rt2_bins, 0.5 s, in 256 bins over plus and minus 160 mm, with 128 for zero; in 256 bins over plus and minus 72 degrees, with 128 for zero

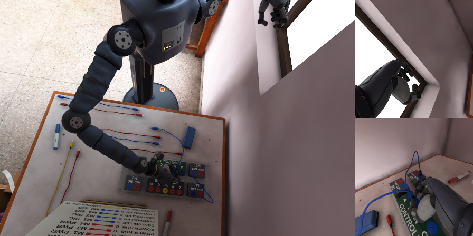R 574 -277 69, 6 70 -71, 100 -8 0, 3, tips 18 33 107, 18 58 108, 6 46 62, -10 43 56, -22 42 50. L 386 212 587, 50 0 -87, -87 0 -50, 12, tips 17 -28 106, 17 -66 108, 6 -43 74, -10 -40 66, -21 -39 60. Base. Camera 552 -450 1044, -19 34 -92, 62 77 16

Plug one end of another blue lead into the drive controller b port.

0 128 128 124 128 128 128 255 128 128 128 128 128 128 128 128 128 128 128 128 128 128 128 128 128 128 128 128 128 223 128 128 128 128 128 128 128 128 128 128 128 128 128 128 128 128 128 128
